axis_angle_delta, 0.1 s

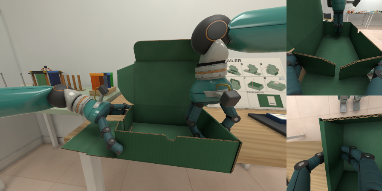R 430 -140 821, -4 -16 -99, 2 99 -16, 31, tips 0 -23 144, 12 25 146, -12 25 146. L 447 75 819, 1 -93 -36, -100 0 -4, 126, tips 0 95 131, 12 -86 138, -12 -82 141. Base. Head 7 16. Camera 192 11 986, 96 12 -27, 12 -99 0

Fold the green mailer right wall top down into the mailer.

right position: 0.0 0.0 0.0; rotation: 0.09 0.80 -0.60 0.2; gripper: 2.4; thumb: 0.0 0.2 -0.1; index: 0.0 -0.3 -0.1; middle: 0.0 -0.5 -0.1
left position: 0.0 0.1 0.0; thumb: 0.0 -0.4 0.3; index: 0.0 0.4 0.2; middle: 0.0 0.5 0.2
head: -0.2 -0.1
